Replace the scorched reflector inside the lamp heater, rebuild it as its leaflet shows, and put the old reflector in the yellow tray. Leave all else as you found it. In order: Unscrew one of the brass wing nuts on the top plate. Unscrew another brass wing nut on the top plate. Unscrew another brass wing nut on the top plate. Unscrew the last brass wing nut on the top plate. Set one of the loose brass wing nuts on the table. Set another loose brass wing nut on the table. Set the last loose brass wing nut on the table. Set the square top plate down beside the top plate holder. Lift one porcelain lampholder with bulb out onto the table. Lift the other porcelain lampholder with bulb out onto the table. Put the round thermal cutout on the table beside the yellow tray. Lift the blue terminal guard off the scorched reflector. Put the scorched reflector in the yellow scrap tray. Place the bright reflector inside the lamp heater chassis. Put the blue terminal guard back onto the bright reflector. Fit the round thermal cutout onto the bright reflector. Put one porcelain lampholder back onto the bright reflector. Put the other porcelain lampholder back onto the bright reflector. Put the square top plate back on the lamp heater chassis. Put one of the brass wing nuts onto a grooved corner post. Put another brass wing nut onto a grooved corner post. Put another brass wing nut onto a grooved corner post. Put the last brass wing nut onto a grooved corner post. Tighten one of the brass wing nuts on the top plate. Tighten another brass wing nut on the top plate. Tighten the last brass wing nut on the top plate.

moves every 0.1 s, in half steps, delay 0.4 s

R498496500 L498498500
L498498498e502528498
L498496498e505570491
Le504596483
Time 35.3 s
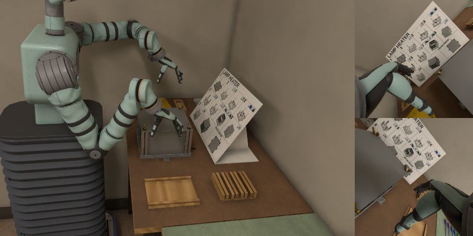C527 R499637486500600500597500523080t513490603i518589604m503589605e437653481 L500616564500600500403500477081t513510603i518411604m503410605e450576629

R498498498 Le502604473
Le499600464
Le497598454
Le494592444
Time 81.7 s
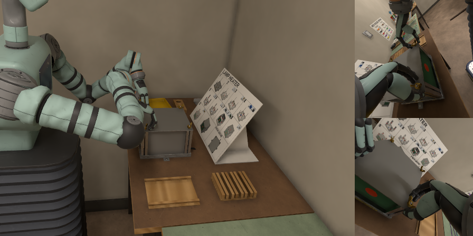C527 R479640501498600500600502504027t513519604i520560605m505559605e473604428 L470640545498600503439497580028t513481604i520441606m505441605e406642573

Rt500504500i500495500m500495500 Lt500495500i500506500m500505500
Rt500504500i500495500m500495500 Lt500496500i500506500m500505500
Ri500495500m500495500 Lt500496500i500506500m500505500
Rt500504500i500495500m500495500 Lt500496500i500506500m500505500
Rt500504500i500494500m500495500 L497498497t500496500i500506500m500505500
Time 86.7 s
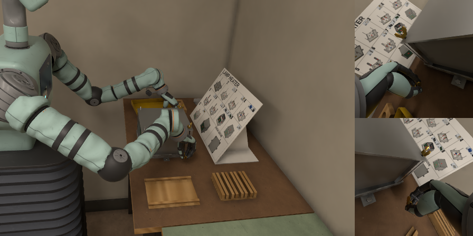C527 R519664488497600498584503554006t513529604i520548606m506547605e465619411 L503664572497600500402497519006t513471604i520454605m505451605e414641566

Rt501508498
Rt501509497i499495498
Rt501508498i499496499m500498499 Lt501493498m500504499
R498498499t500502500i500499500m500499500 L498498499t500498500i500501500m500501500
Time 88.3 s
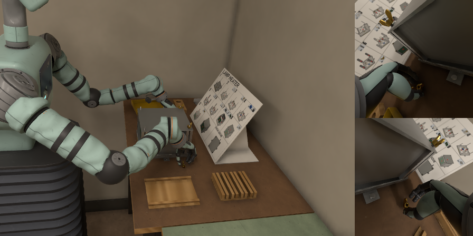C527 R519667488498600498584503554028t513519605i520560605m505559605e464621411 L503670571497600501402497519027t513481605i520441605m505441605e412643565

R499400508500506500500t500502500i500498500m500498500 L499404497t500498500i500502500m500502500
R502428525499518502500t500505499i500499500m500499500 L501406492499502502500t500495499i499501500
R505460544499530502500t500502500i500499500 L507414484499506502500t500499500e543462501
R505482553500536500500t500503500 L518436464500514500500i500501500e544466489
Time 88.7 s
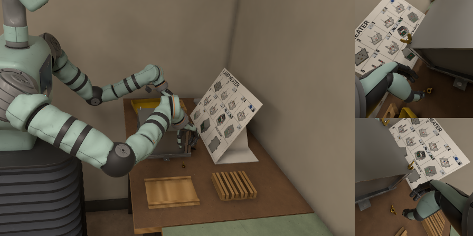C527 R519646488498600498584502554032t513517605i520562605m505561605e469612409 L503655572498600501402497519031t512483605i520439605m506439605e416640567

R505494553501536498500t500506499i500497500m500498500 L529464445500520500500e542470479
R504500550501536498500t499500500i500500501m501500500 L533490436500524500500e534480473
R505506548501534498500t499498500i500499500 L532510438500524500500
R502522540500528500500 L524522450500518500500
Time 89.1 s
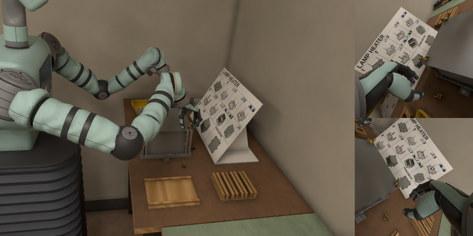C527 R520631494497600499591503542028t513520604i520561605m505560605e473603417 L504635570497600501402497521027t513480604i520440605m506440605e424632569

R500534530501522498500 L515528465501512498500
R499534517501512498500 L506526481501508498500
R498528504 L499520493
R497516497 L497510497
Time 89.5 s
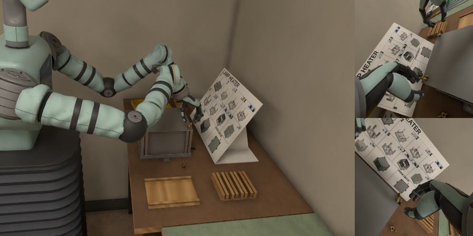C527 R522631505497600500599503516025t513522604i520560606m506560605e473600432 L511633557497600501407497538028t512481605i520441605m506441605e431628564

R497506497
hold
hold
Rt500502500i500498500m500498500 Lt500497500i500502500m500503500
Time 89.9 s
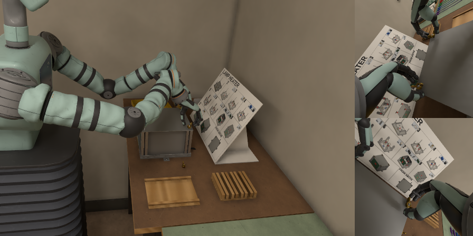C527 R522639510497600500600503506027t512520604i520559605m506560605e471602439 L514639553497600502410497543028t512481605i520441605m506441605e431629561

Rt500504500i500496500m500496500 Lt500495500i500504500m500505500
hold
Rt500504500i500496500m500496500 Lt500495500i500504500m500505500
Rt500503500i500496500m500496500 Lt500496500i500504500m500505500
Rt500503500i500496500m500496500 Lt500496500i500504500m500505500
